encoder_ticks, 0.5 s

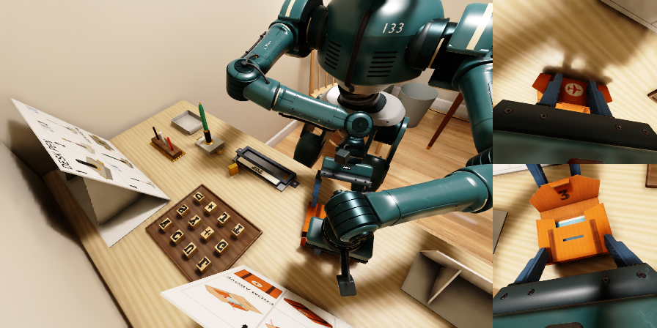R joints 84 -1 -106 104 -141 80 99, 422 117 40, 62 18 -76, 28 -96 0, 96. L joints 74 25 -73 67 -100 99 57, 536 154 38, -16 -4 -99, 28 -96 -1, 42. Torso joints 335. Base. Camera 803 174 570, -52 -46 -72, -60 79 -8
3001,2037,847,3227,442,2960,3178,96,2884,2328,1215,2816,914,3171,2696,42,335,0,0,2048

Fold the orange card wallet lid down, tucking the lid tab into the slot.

2996,2038,843,3221,442,2954,3177,96,2857,2351,1200,2876,873,3120,2727,42,335,0,0,2048
